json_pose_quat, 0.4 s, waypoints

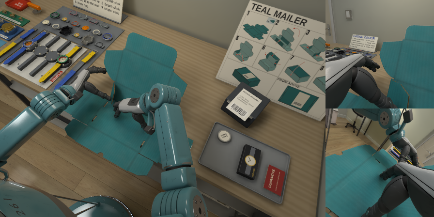R 456 -21 15, -7 4 -100, -3 100 4, 96, tips 15 -13 122, 21 105 125, 4 107 125. L 529 127 53, 59 -50 -63, -74 -65 -18, 96, tips 14 12 123, 21 -106 124, 4 -106 125. Base. Camera 208 -257 652, 47 21 -86, 47 -88 4
{"right": {"position": [0.456, -0.021, 0.015], "rotation": [0.034, 0.015, -0.999, -0.021], "gripper": 0.096, "thumb": [0.015, -0.013, 0.122], "index": [0.021, 0.105, 0.125], "middle": [0.004, 0.107, 0.125]}, "left": {"position": [0.529, 0.127, 0.053], "rotation": [0.100, 0.808, -0.405, 0.416], "gripper": 0.096, "thumb": [0.014, 0.012, 0.123], "index": [0.021, -0.106, 0.124], "middle": [0.004, -0.106, 0.125]}, "base": [0.000, 0.000, 0.000]}

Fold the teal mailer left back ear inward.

{"right": {"position": [0.457, -0.024, 0.003], "rotation": [0.039, 0.015, -0.999, -0.010], "thumb": [0.009, -0.009, 0.122], "index": [0.021, 0.106, 0.124], "middle": [0.002, 0.107, 0.126]}, "left": {"position": [0.531, 0.114, 0.052], "rotation": [0.096, 0.816, -0.387, 0.417], "thumb": [0.016, 0.013, 0.123]}}
